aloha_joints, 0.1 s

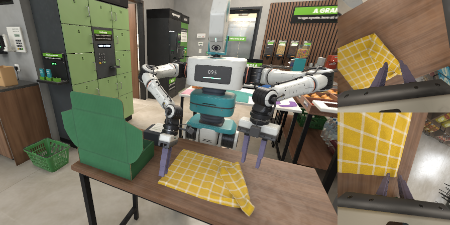R joints 93 13 -116 74 78 -56 154, 620 -68 40, 39 1 -92, 92 9 38, 29. L joints 102 46 -106 92 96 -80 30, 514 256 129, 5 0 -100, 25 97 1, 42. Torso joints 402. Base. Camera 1186 205 558, -85 -38 -36, -42 91 2
[1.774, 0.802, -1.854, 1.609, 1.672, -1.397, 0.525, 0.33, 1.624, 0.228, -2.025, 1.285, 1.359, -0.974, 2.682, 0.23, 0.402, 0.000, 0.000, 0.000]

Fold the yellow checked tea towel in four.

[1.787, 0.788, -1.885, 1.633, 1.685, -1.377, 0.477, 0.33, 1.644, 0.236, -1.997, 1.277, 1.414, -1.010, 2.632, 0.27, 0.403, 0.000, 0.000, 0.000]
